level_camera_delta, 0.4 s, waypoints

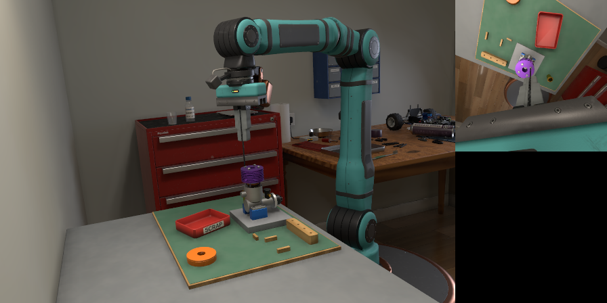R 27 150 900, 0 100 0, -85 0 53, 2. Camera 372, -2 20 98, 100 8 0

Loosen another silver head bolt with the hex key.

R501503501500488500498
